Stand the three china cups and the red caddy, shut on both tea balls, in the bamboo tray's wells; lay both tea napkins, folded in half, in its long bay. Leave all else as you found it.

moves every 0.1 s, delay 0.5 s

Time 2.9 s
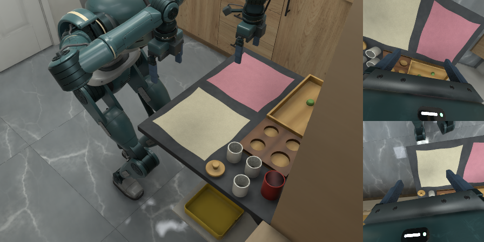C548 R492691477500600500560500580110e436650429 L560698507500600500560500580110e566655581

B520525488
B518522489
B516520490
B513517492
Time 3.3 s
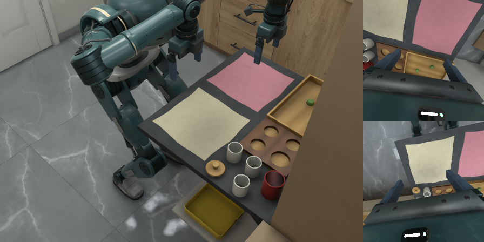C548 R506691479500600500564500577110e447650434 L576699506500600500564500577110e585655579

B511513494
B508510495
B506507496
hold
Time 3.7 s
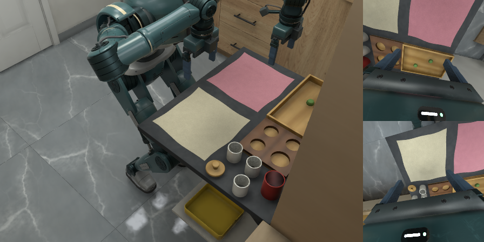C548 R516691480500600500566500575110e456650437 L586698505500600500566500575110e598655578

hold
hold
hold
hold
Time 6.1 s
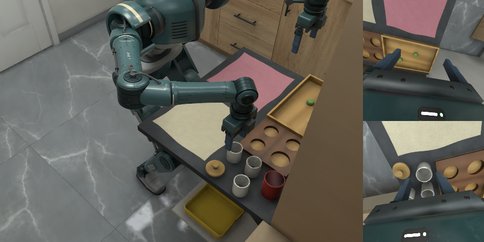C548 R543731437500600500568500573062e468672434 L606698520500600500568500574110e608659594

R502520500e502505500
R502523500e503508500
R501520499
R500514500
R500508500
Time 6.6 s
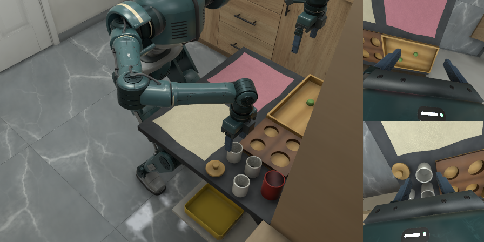C548 R543731438500600500568500573062e468672434 L607698520500600500568500574110e608658594

R500504500
hold
hold
hold
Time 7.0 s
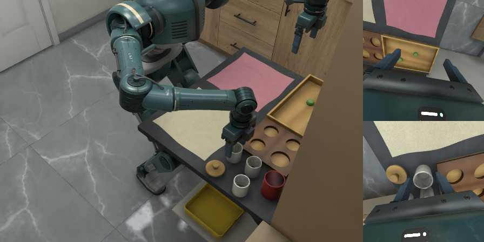C548 R544741437500600500568500573062e469676434 L607698520500600500568500574110e608658594

R500499500500500500478
hold
R500500500
hold
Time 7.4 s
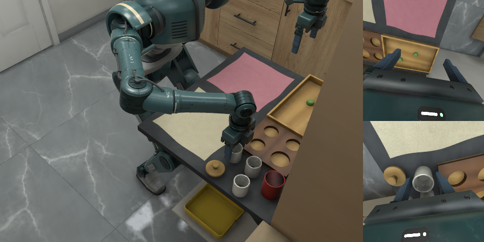C548 R544742437500600500568500573062e469676434 L607698520500600500568500574110e608658594

hold
hold
R500494500
R500481500
R507472505
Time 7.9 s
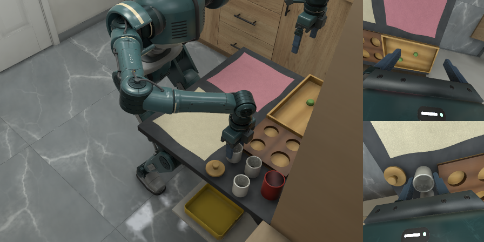C548 R544742437500600500568500573047e469676434 L607698520500600500568500574110e608658594

R518471514
R530479522
R538490528
R542498532
R543500533
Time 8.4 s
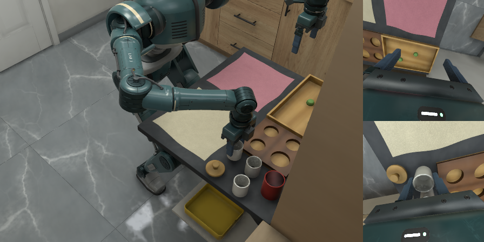C548 R544735438500600500568500573047e470673434 L606698520500600500568500574110e608658594

R541500531e541498522
R537500528
R528502521
R517507513
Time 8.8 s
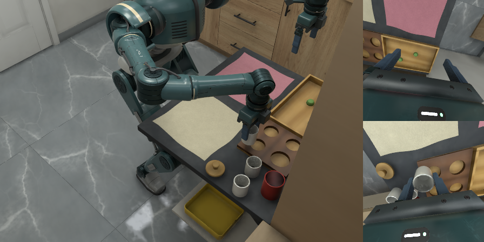C548 R560730450499600500568500573047e486671439 L607698520500600500568500574110e608658594

R507508505
R502506501
hold
hold
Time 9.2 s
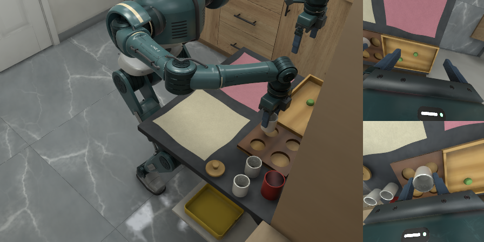C548 R576730462499600500568500573047e502671448 L607698520500600500568500574110e608658594

hold
hold
R500500500
R500501500
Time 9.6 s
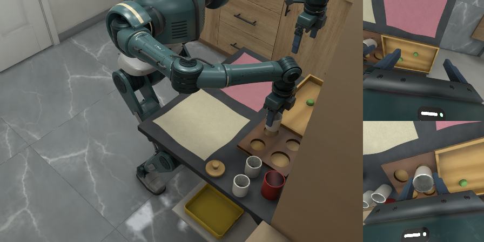C548 R578733463500600500568500573047e504673450 L607698520500600500568500574110e608658594

R500507500
R501514500
R501516500
R500513500
R500510500
R500507500
hold
R500501500
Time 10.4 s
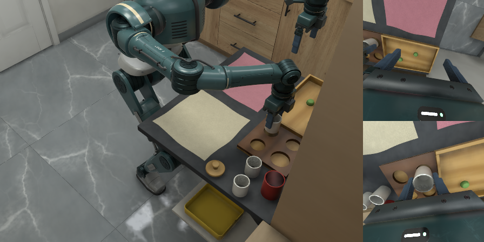C548 R578737463500600500568500573047e504675450 L607698520500600500568500574110e608658594

hold
hold
R500501500500500500516
hold
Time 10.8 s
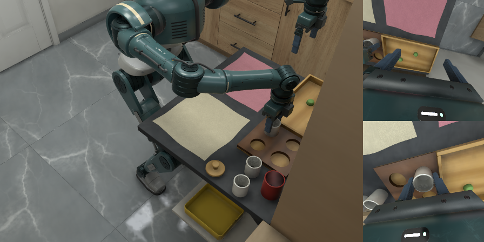C548 R578741463500600500568500573047e504677450 L607698520500600500568500574110e608658594

hold
hold
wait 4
R500494500
R500484500499500499500
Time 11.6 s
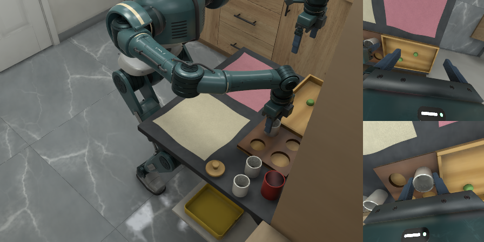C548 R578741463500600501568500573054e504677450 L607698520500600500568500574110e608658594

R498473496498500498500
R495466488497500497500
R489472477497500497500
R482486465497500497500
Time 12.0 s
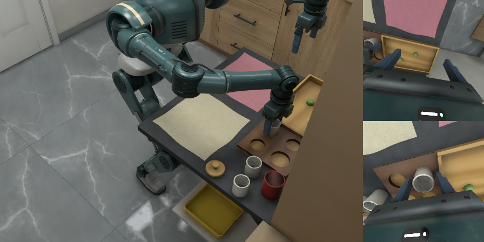C548 R578740463500600500568500573063e504677450 L607698520500600500568500574110e608658594

R478497458497500497500
R477501456497500497500
R477501456497500497500
R476500456497500497500
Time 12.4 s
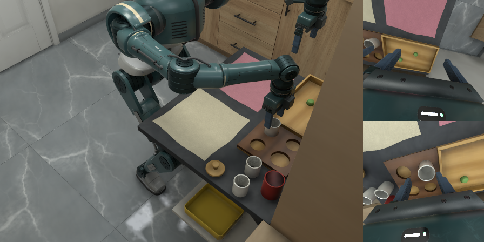C548 R575728458504600496568500573063e499670447 L607698521500600500568500574110e608658594

R478501459497500497500
R482502466498500498500e478499493
R487504476498500499500
R493505487
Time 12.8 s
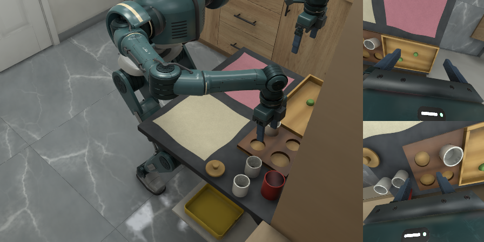C548 R566727439509599492568500573063e486670439 L607698520500600500568500574110e608658594

R497507495
R500505498
R500503500
hold
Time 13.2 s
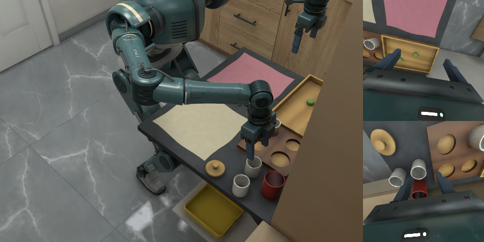C548 R558728424512599489568500573063e476670435 L607698520500600500568500574110e608658594

hold
hold
R501510501
R501521501
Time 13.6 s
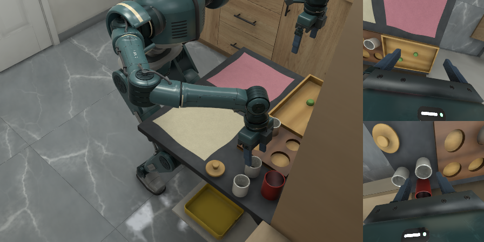C548 R557730423512599488568500573063e475671435 L607698520500600500568500574110e608658594

R501526500
R500524500
R500518500
R500510500
R500503500
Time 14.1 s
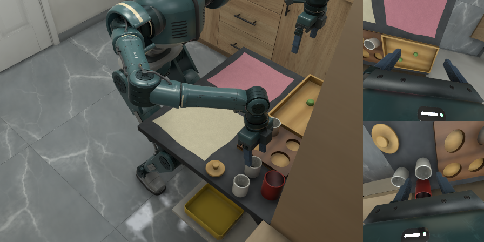C548 R557733423512599488568500573063e476673435 L607698520500600500568500574110e608658594

hold
hold
hold
R500500500500500499478
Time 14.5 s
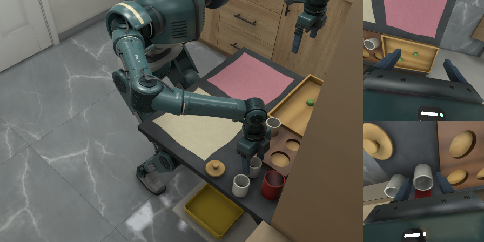C548 R557742423512599488568500573063e476677435 L607698520500600500568500574110e608658594

hold
hold
hold
hold
hold
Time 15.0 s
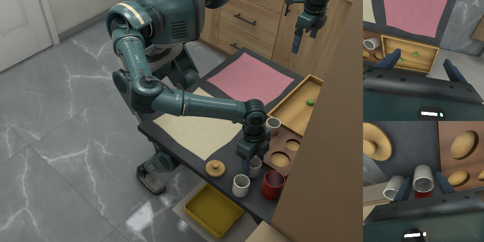C548 R557743423512599488568500573062e476677435 L607698520500600500568500574110e608658594

R500493500
R500481500
R508472505
R521472513
R534480522
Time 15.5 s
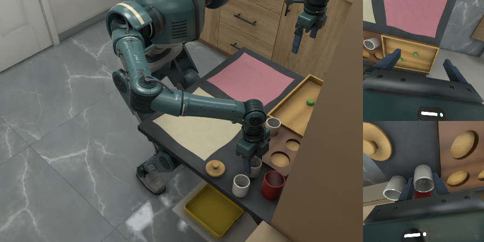C548 R557742423513598488568500573046e476677435 L607698520500600500568500574110e608658594

R541491528
R545498530
R546500530
R544500530
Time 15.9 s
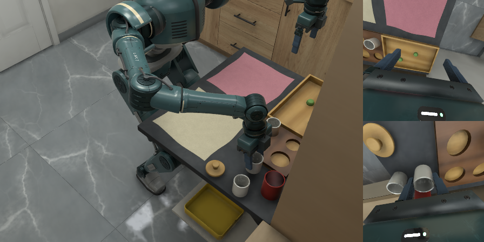C548 R559734425513598488568500573046e479673436 L606698520500600500568500574110e608658594

R541500528
R531502521
R518506512
R508508504
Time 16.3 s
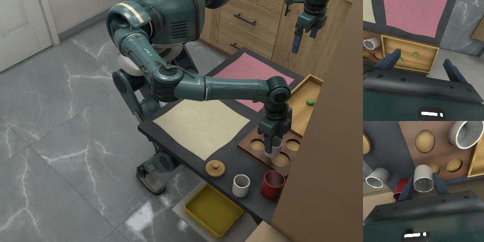C548 R578730437512599488568500573046e498673445 L607698520500600500568500574110e608658594

R503506501
R501503500
hold
hold
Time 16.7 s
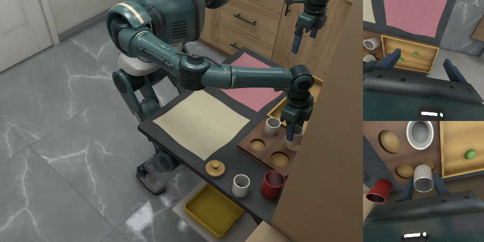C548 R593731447513599488568500573046e512675457 L607698521500600500568500574110e608658594

hold
R500504500
R499509500
R499512500
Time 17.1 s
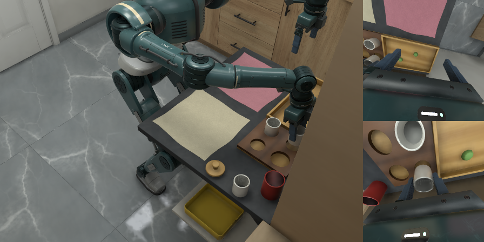C548 R595733448513598488568500573046e512676457 L607698520500600500568500574110e608658594

R500511500
R500511501
R500510501
R500508500
R500505500
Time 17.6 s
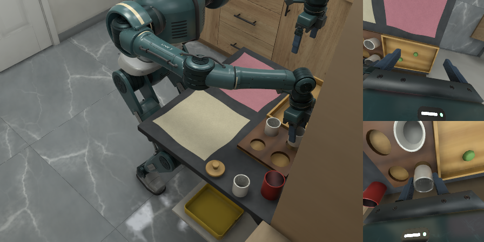C548 R594736448513598488568500573046e512677457 L607698520500600500568500574110e608658594

hold
hold
R500503500500500501516
hold
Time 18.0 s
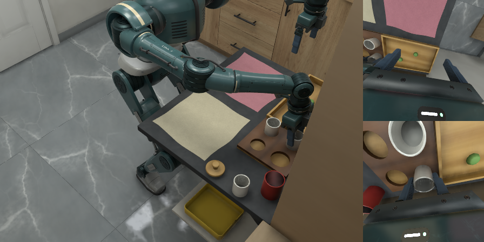C548 R594741448513598488568500573046e512680457 L607698520500600500568500574110e608658594

hold
R500499500
R500497500
R500487500500501500500
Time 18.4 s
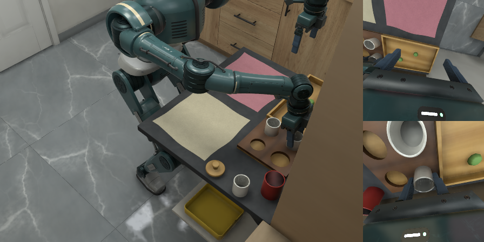C548 R594741448513598488568500573051e513680458 L606698520500600500568500574110e608658594

R498475499501503500500
R492467493502507501500
R483466486503510502500
R472479477504511502500
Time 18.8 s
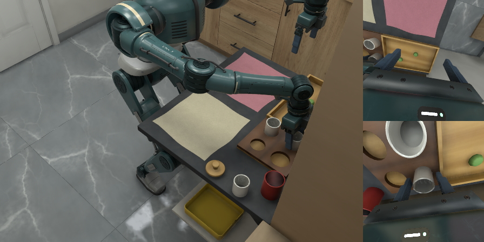C548 R594741448512599488568500573062e513680458 L607698520500600500568500574110e608658594

R463493468504511502500
R459500464503511502500
R459500464503511502500e466497477
R459500465503511502500e468497480
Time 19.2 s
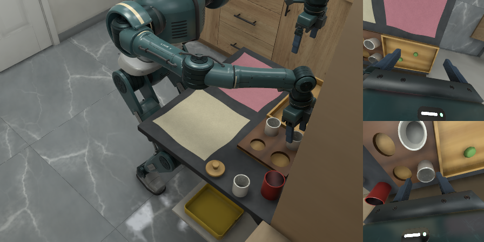C548 R591729445510599490575500566062e510673455 L607698520500600500568500574110e608658594

R459500465503511502500e469498483
R459501465503511503500
R460501466503510503500
R462500468503509502500
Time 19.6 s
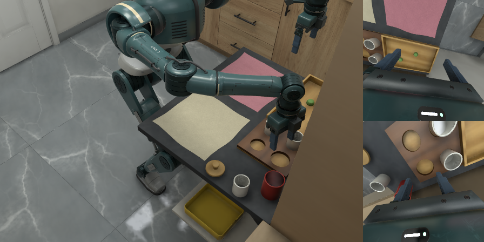C548 R574727430506600493585498553062e496672444 L607698520500600500568500574110e608658594

R467501472503509502500
R478504481502506501500
R489508491
R496507497500501500500
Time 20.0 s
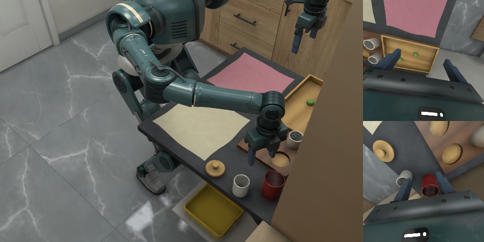C548 R556727415502600497592499538062e483671438 L607698520500600500568500574110e608658594

R499504499
R500502499
hold
hold
